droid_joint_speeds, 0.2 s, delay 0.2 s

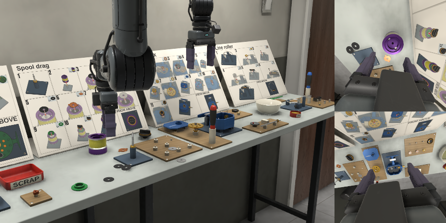R joints 84 62 -110 115 -67 -13 141, 379 -320 1033, 0 0 -100, 0 -100 0, 94. L joints -5 2 -24 95 0 -89 88, 364 97 875, 0 0 -100, 89 -45 0, 80. Torso joints 619. Camera -637 734 1254, 72 -64 -27, -66 -75 0

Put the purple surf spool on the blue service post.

[0.00, 0.00, 0.00, 0.00, 0.00, 0.00, 0.00, 0.00, 0.03, -0.02, 0.21, -0.08, -0.32, 0.04, -0.51, 0.14, 0.000]
